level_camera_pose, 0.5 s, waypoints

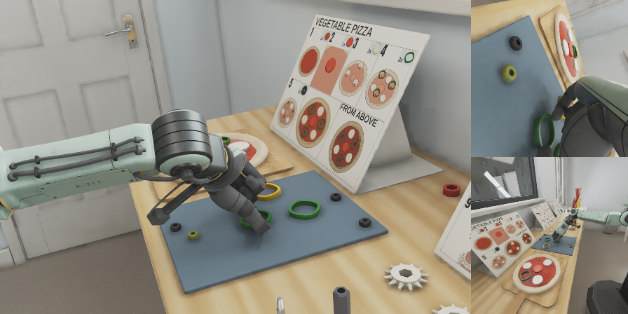R -10 419 723, 55 83 11, -20 0 98, 28, tips 22 24 129, 22 89 131, 8 53 83, -13 49 74. Base. Camera 1299, -5 39 92, 99 12 0
R498605431555583511480500598028t500500500i500500500m500500500r500500500 B500500500

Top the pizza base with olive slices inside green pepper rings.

R492596440555583512479500598013t500504499i501495499m500500496r499502496
